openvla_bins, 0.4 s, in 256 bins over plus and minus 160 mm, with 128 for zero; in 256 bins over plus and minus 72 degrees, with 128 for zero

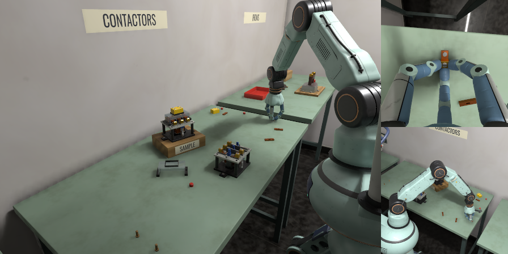R 445 -49 1294, 10 85 51, 47 42 -78, 6, tips 0 -14 146, 12 8 146, -4 2 145. Base. Camera 512, -3 -91 -41

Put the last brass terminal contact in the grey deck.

123 113 111 128 126 127 0 128 128 128 126 127 127 129 127 127 128 128 128
